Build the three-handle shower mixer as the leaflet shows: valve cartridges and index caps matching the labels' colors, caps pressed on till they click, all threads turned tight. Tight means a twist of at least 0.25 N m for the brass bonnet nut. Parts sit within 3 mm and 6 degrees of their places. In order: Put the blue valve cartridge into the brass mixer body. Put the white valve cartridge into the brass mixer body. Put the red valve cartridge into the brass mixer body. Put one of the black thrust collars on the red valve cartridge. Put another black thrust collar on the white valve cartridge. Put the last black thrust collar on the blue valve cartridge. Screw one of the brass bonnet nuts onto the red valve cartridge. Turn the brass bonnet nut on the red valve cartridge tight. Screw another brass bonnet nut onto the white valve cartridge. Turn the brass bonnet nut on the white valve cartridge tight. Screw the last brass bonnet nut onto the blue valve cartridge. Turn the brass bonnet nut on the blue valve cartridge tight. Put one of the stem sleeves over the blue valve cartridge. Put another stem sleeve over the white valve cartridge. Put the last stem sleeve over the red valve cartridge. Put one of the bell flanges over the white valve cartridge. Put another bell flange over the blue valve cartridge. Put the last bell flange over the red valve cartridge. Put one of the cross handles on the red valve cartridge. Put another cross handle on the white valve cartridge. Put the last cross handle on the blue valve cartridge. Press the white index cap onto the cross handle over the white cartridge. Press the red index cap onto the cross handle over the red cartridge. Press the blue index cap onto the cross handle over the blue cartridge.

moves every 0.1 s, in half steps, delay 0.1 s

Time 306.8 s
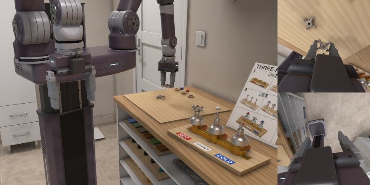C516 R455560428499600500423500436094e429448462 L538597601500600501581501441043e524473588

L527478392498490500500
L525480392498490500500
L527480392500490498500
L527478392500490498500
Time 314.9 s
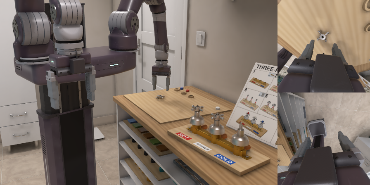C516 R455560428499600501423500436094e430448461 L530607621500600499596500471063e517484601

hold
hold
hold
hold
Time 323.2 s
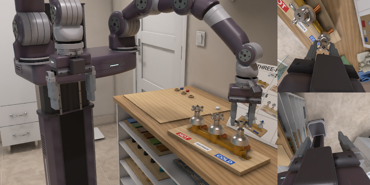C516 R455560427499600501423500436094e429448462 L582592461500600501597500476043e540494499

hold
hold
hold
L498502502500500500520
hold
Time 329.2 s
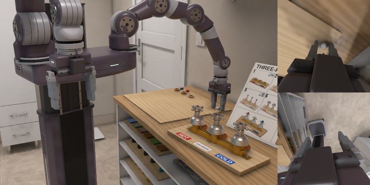C516 R455560427499600501423500436094e430448461 L597619576500600500567500426039e556506566

L498496502500500500462
hold
hold
hold
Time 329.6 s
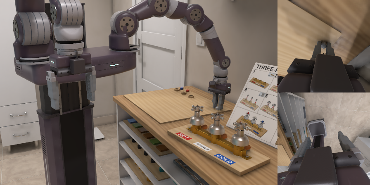C516 R455560427499600501423500436094e430448461 L597619576500600500567500426021e556506566

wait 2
L498470500
L496440496
L486422475500502500500
L473420451500504500500
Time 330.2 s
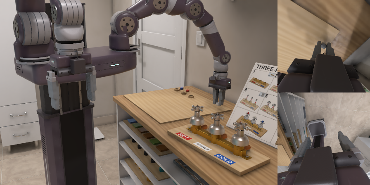C516 R455560428499600501423500436094e430448461 L597611576501600500567500425021e555501566

L461434428500504502500
L455452411500504502500
L451462403500504502500
L452464401498506502500
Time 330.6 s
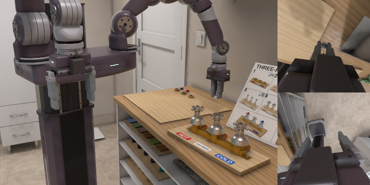C516 R455560427499600501423500436094e430448461 L589598559501600501564500423021e550485557

L452464399498506502500
L454464399498504502500
L456468397498504502500
L462472394498506502500
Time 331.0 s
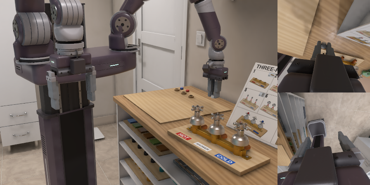C516 R455560427499600501423500436094e430448461 L580591538501600501562500421021e544475543

L469478392500506500500
L473482391500504500500
L477486389498504502500
L479488387498506502500
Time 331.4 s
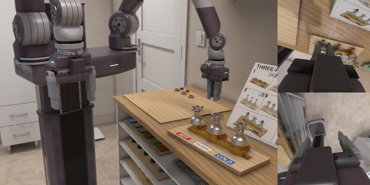C516 R455560427499600501423500436094e430448461 L573587515501600501559501419021e539471529

L483490394498506500500
L484490400
L487492414498504500500
L489492431
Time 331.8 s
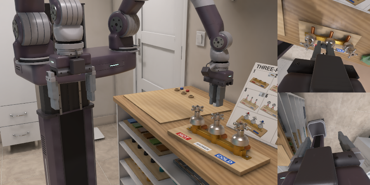C516 R455560427499600501423500436094e430448461 L570585493500600501556501417021e535472516

L491494451
L493496465498502500500
L496498483
hold
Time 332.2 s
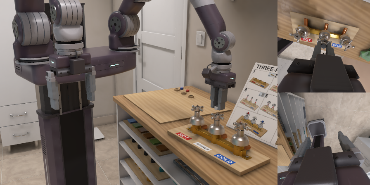C516 R455560427499600501423500436094e430448462 L568585483500600501554500416021e533474510

hold
hold
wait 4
L500506502
L502512502
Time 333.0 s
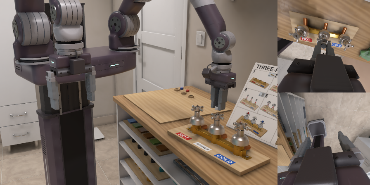C516 R455560427499600501423500436094e430448462 L569584483500600500554500416021e533474510

L502514502
L500514502
L498514502
L498514502
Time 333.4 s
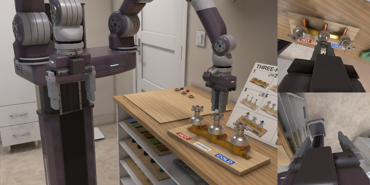C516 R455560427499600501423500436094e430448462 L569588483500600500554500416021e534476509

L498516502
L500516500
L500518502
L500520502
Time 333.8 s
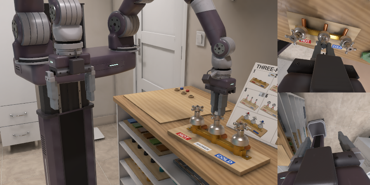C516 R455560427499600501423500436094e430448461 L569589483500600500554500416021e535478509

L500522502
hold
L500514502
L500506502
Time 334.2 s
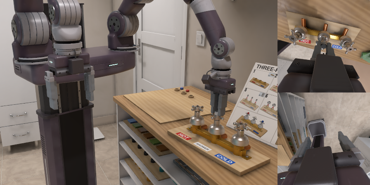C516 R454560428499600501423500436094e430448461 L569589483501600500554500416021e535478509

L500500502
L500496502
L500494502
hold
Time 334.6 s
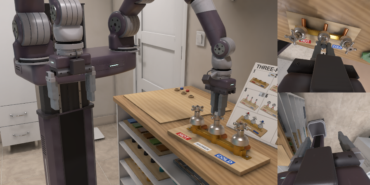C516 R455560427499600501423500436094e430448461 L569589483500600500554500416021e535477509

hold
L500494502500500500517
hold
hold
hold
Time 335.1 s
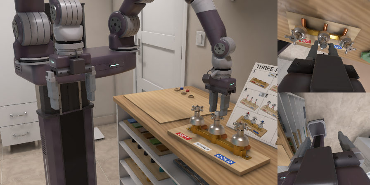C516 R455560427499600501423500436094e430448462 L569589483500600500554500416038e535477509

hold
hold
L499474508
L500452522
L502458559
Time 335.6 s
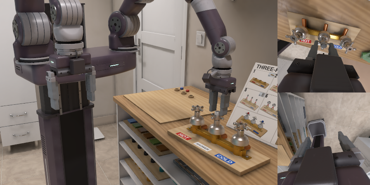C516 R455560427499600501423500436094e430448462 L569587483500600500554500416038e534476510

L505482591
L507498607
L509506611
L509510613
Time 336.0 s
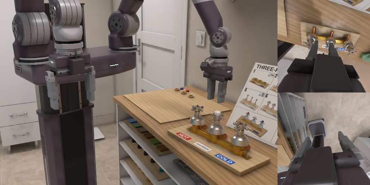C516 R455560427499600501423500436094e430448461 L571582500500600500554499416038e534469520

L507510613
L507510611
L507508613500502500500
L507510613
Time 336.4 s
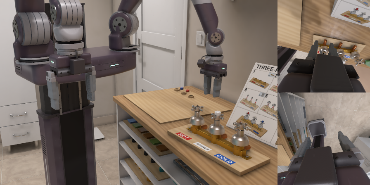C516 R455560427499600501423500436094e430448461 L573584524500600499554499416038e537468534

L509510613
L509512611
L507514613
L507516613
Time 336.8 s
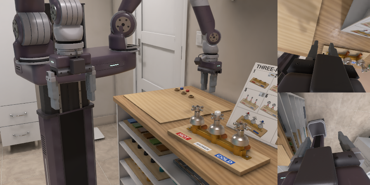C516 R455560427499600501423500436094e430448461 L575587548500600499553499415038e540469548

L507520611
L507522611
L507524609
L509526611
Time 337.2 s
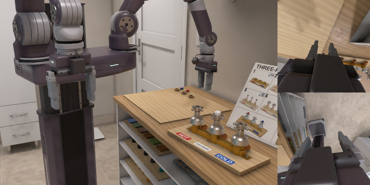C516 R455560427499600501423500436094e430448461 L577591571500600499553499415038e542474563

L509526611
L507526609
L507526609502502498500
L507526609
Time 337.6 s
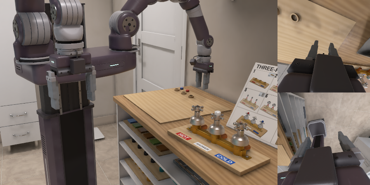C516 R455560428499600501423500436094e430448461 L580597595500600499553499415038e543483578

L507528609
L508526603502500500500
L507524595
L506520583
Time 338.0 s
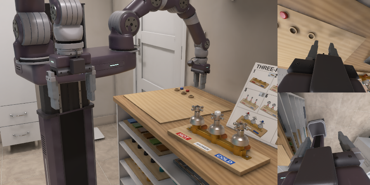C516 R455560428499600501423500436094e430448461 L582603617500600499553499415038e543495590

L505516567
L503512547
L501508530
L500502516
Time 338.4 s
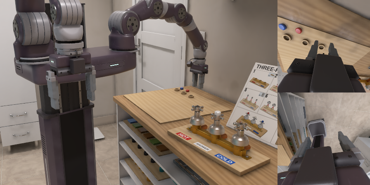C516 R455560428499600501423500436094e430448461 L583607632500600499553499415038e542506598

hold
hold
hold
hold
hold
